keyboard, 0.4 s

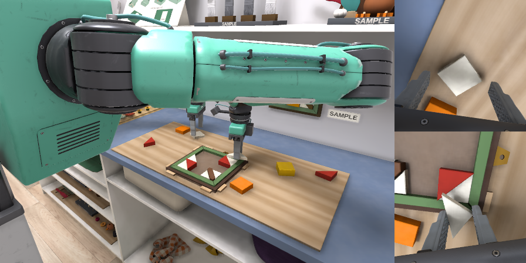R 134 420 748, 0 100 0, 35 0 94, 35. L -10 439 1014, 0 100 0, -34 0 -94, 86. Base. Camera 484, -1 41 91, 100 2 0

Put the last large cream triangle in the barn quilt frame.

R> a21 f1 w12 e16 x9
